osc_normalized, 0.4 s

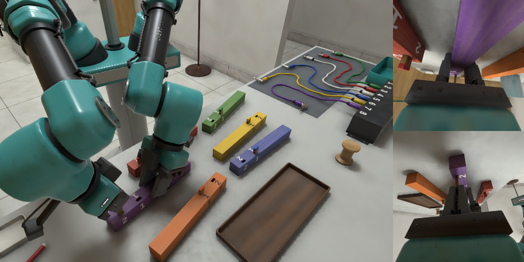R 812 -241 75, -13 41 -90, -95 -31 0, 5. L 779 -158 27, 15 -46 -88, 95 31 0, 30. Camera 1138 -262 489, -66 39 -64, 50 86 1

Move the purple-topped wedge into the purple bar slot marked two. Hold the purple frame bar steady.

[0.000, -0.001, -0.125, 0.000, 0.000, 0.000, 0.68, -0.002, 0.000, 0.023, 0.000, 0.000, 0.000, 1.00]
